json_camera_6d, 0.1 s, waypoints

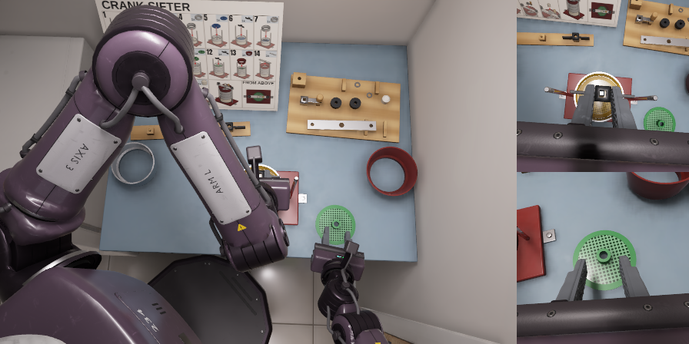R 189 152 1051, 14 -50 85, 98 20 -5, 40. L 2 8 874, 2 -31 95, 100 3 -2, 19. Base. Camera 1109, 0 -24 -97
{"right": {"position": [0.189, 0.152, 1.051], "rotation": [0.148, -0.841, -0.520, 0.979, 0.200, -0.045], "gripper": 0.040}, "left": {"position": [0.002, 0.008, 0.874], "rotation": [0.026, -0.950, -0.312, 0.999, 0.032, -0.015], "gripper": 0.019}, "base": [0.000, 0.000, 0.000]}

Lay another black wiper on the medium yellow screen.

{"right": {"position": [0.188, 0.151, 1.051], "rotation": [0.147, -0.842, -0.519, 0.979, 0.200, -0.046], "gripper": 0.040}, "left": {"position": [0.002, 0.014, 0.902], "rotation": [0.021, -0.949, -0.316, 1.000, 0.027, -0.015], "gripper": 0.000}, "base": [0.000, 0.000, 0.001]}
